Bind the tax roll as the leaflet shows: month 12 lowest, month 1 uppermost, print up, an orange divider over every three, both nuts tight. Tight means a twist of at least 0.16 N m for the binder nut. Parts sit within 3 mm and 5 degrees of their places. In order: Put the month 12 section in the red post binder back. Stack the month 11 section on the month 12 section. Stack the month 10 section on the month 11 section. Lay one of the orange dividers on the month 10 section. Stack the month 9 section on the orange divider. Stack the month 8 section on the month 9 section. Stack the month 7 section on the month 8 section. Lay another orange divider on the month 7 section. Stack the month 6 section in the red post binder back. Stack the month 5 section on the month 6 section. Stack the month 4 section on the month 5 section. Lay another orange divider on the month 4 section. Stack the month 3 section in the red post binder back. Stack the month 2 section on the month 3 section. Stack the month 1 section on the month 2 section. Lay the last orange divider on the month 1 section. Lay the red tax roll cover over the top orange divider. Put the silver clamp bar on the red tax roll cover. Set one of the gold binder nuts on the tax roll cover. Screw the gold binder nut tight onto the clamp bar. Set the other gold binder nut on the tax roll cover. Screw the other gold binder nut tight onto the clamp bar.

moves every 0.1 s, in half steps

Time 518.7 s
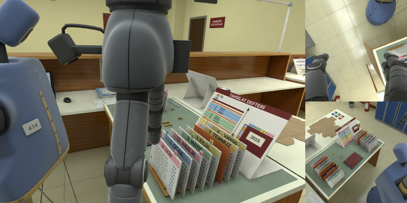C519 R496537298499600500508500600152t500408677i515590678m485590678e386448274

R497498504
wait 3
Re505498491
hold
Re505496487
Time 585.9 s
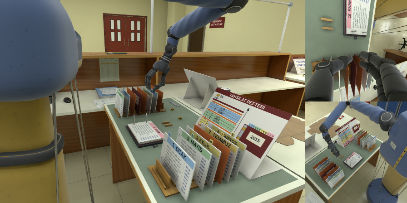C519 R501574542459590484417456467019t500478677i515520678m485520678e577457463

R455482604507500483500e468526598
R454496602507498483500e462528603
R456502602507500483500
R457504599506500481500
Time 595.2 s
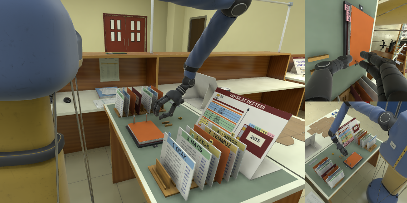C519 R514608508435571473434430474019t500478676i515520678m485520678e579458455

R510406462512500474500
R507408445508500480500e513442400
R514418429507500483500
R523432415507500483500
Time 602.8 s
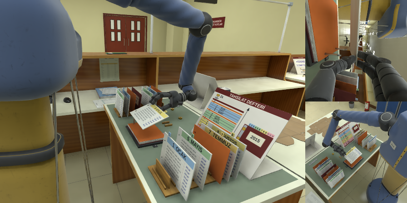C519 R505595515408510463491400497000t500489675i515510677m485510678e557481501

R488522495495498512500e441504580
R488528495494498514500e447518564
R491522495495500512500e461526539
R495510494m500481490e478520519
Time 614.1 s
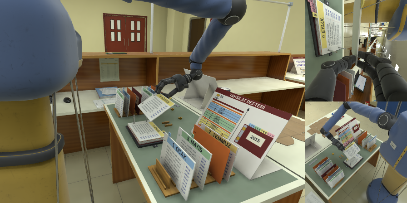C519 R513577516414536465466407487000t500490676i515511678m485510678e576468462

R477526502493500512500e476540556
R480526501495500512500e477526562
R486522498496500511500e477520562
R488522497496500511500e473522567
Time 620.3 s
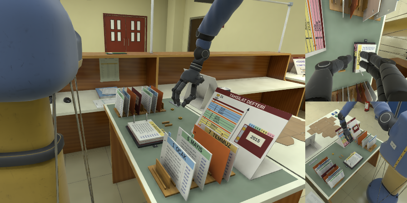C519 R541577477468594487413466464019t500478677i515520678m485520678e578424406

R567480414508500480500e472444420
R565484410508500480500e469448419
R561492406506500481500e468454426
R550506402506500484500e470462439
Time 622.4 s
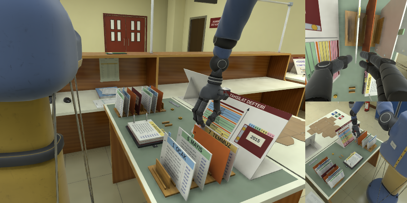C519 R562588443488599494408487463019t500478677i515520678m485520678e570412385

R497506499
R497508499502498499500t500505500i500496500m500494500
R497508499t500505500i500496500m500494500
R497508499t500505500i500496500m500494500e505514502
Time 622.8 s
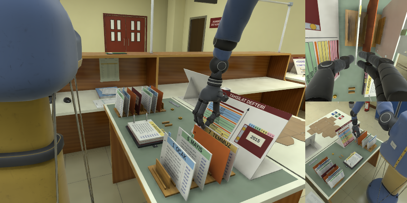C519 R562590443488599495408487462007t500484677i515515678m485513678e571413386

Rt500505500i500496500m500494499
R498500501t500505500i500496500m500498499
Rt500499500i500496500
Rt500502499i500499500m500497499
Rt500511495i500494497m500490496
R498494501t500520490i500487493m500484493
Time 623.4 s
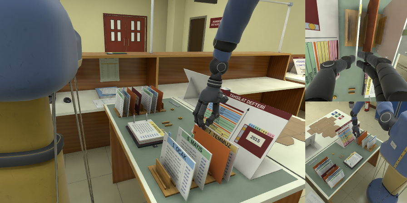C519 R562591443488599495408488462001t500487677i515511678m485511678e571414385

R500478500t500525486i500482491m500480490
R502456504499500503500
R503432510t500523488m500480491
R500416522499502503500e482468477
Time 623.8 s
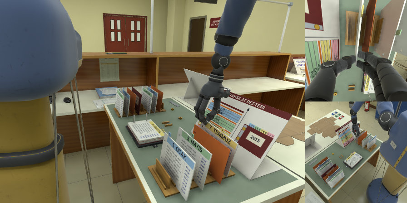C519 R562583444487599495408486462000t500490676i515511677m485509677e569410383

R494406538e484472486
R489408554497500504500e493478499
R487408564
R484408568497500504500
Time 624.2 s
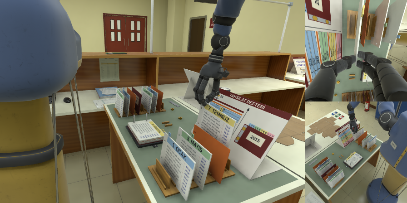C519 R561564454486599495408485463000t500490676i515511677m485509678e565403380

R484410568497500504500
R481414570496500506500e508496525
R472432578494500514500e524516549
R463456587491500522500e538536577
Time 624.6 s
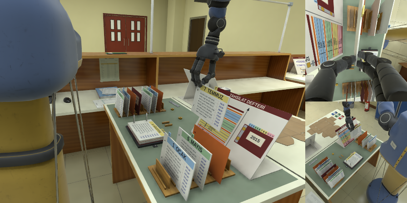C519 R557547468481598493409480463000t500490676i515511677m485509678e566401384

R455480595486500531500e549552601
R451496595484500537500e550568616
R447506593484500537500e546576618
R445512587484500537500
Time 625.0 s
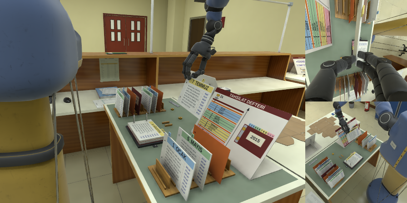C519 R548545487459590484417456466000t500490676i515511677m485509678e575413404

R440520578484500537500
R436530569484500537500
R433544559486500536500
R430558552486500536500
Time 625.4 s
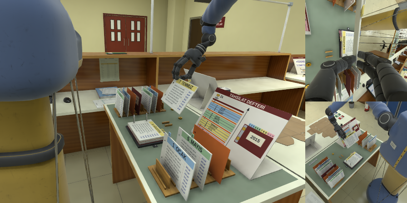C519 R534551502437574475432432472000t500490676i515511677m485509678e581430427

R428566544485500534500
R425570539485500534500
R428572535487500533500
R433574531487500533500
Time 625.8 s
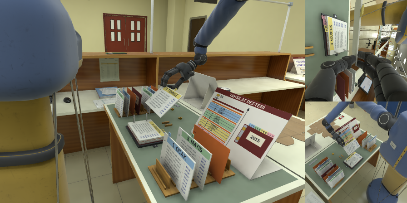C519 R519566511421553468451415480000t500490676i515510677m485510678e580450449

R441576525485500534500
R450574516485500534500e460622604
R466556508490500525500e463588587
R479536503494500516500e468552571
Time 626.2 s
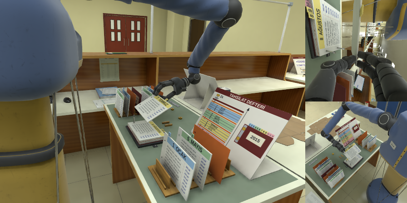C519 R509581516412530464472405489000t500490676i515510677m485510678e574472468

R485524496495500512500e471532568
R485524496494500510500e468524576
R486524498494500510500e463520583
R487524500495500512500e455518591
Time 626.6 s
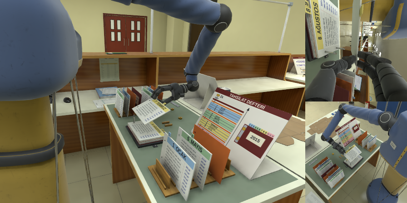C519 R507586516409521463480402493000t500490676i515510677m485510678e569476480

R485524496495500512500e448518603
R487524495495500509500e441516611
R484526494495500509500e431512618
R484526494495500509500e430508617
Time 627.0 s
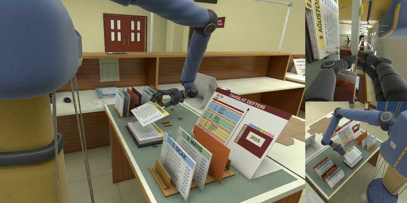C519 R506592516408513463488401496000t500490676i515510677m485510678e559479498

R484522494495498512500e437502595
R486524494495498512500
R486528494494500514500e452528552
R488524495495500512500t500522489i500482491m500479490e462536532
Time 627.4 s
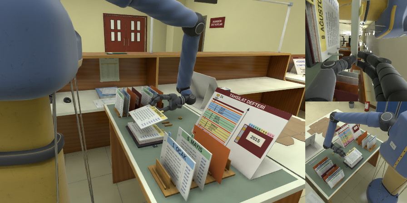C519 R504597516407504462496400499000t500490676i515510677m485510678e549481512

R492512493
hold
hold
hold
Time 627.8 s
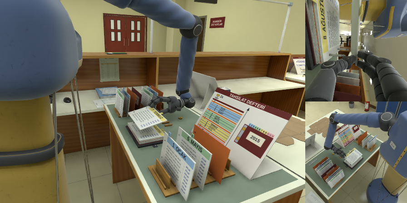C519 R503600516407500462500400501000t500490676i515510677m485510678e548483513

hold
hold
hold
hold
R495496494498500501500
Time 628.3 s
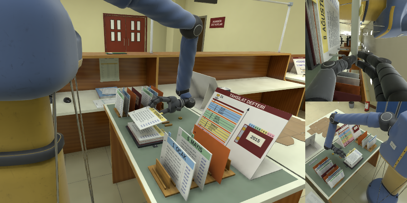C519 R503600516407500462500400501000t500490676i515510677m485510678e548483513

hold
hold
hold
R498506496
R499516498500502500500e491524500
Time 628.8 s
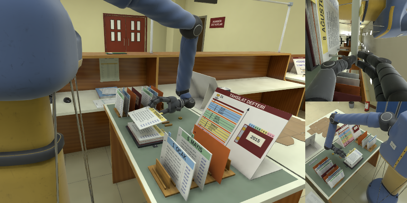C519 R503600515407499462500400501000t500490676i515510677m485510678e548484513

R499522498e494526496
R498522496e492528497
R496520497e490524503
R496520497e491526500
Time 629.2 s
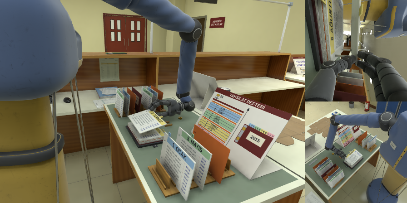C519 R503605516407499463501400501000t500490676i515510677m485510678e547488511

R496520497e489526501
R497520495e489526501
R498512496t500521490m500478489e492518502
Re495510503
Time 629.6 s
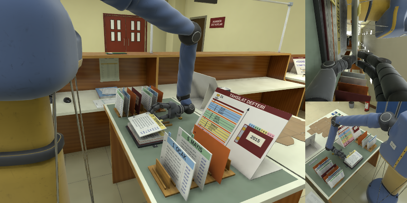C519 R503609515407499463501400501000t500490676i515510677m485511679e547492511

hold
hold
R493500495504500489500t500516493i500486494m500483492e514498482
R493504495506500481500t500505498i500495498m500494498e538488455
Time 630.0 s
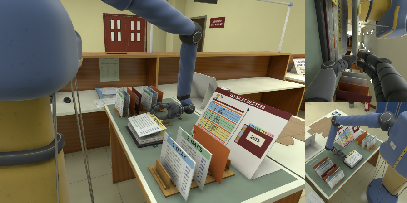C519 R503610516407502463498400500000t500490676i515510677m485511678e549491508

R494506492510500475500t500499500i500501500m500501500
R495508489511500472500t500498500i500502500m500501500
R500508482511500472500t500497500i500503500m500502500
R507506479511500472500t500496500i500505500m500503500
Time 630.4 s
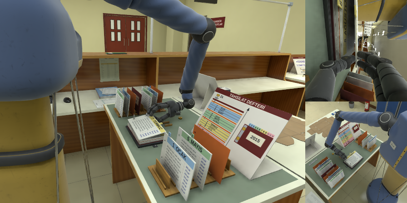C519 R503613514409521463480402493003t500487676i515512677m485514679e561487491

R514498482510500475500t500491500i500507500m500508499
R520490490509500478500t500491500m500506499
R525488497510500475500t500492500i500504501
R529484499512502470500
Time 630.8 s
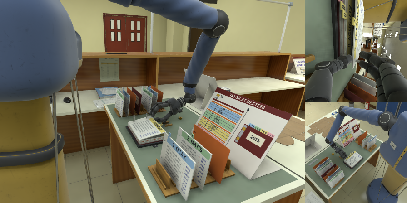C519 R507613512415539465464408486020t500476677i515519677m485520678e569479478

R526464503515502466500t500499500
R521442506516500465500t500502500i500501500
R509424513516498465500t500503500
R495420522515500466500t500503500
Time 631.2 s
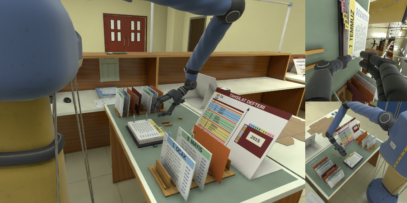C519 R512604514427562470443421477021t500477677i515520678m485520678e577464463

R476418538514500469500
R460416551511500472500
R449416556510500475500
R448418557508500476500
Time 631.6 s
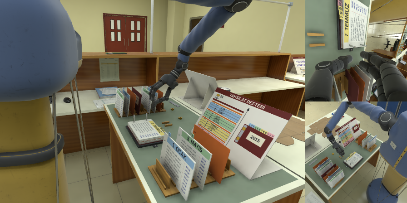C519 R506587524442578477427438471019t500479677i515520678m485520678e579456456

R443424561508498476500
R439434567509498478500
R437450575509500478500
R437466580509500478500
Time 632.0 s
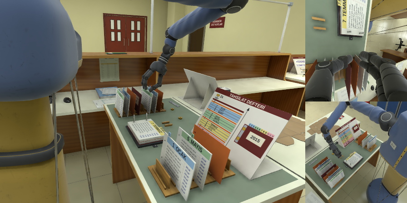C519 R496575537455587482419451467019t500479677i515520678m485520678e577457464

R433480586508500480500e468524598
R434494588507500483500
R436500587507500483500
R435504585507500483500
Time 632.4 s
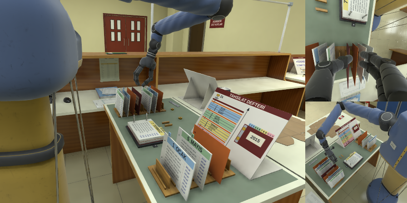C519 R482573558469594487413466465019t500479677i515520678m485520678e569463484

R433504586507500483500
R434506588507500483500
R436506587507500483500e431518605
R438508586507500483500e428508602
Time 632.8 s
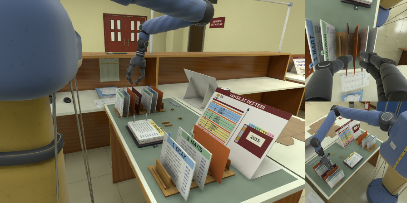C519 R469575577480598491410478464019t500479677i515520678m485520678e556468507

R442514586506500486500e426488599
R447522584504502489500e424472595
R462534563503502492500e439484570
R475546535
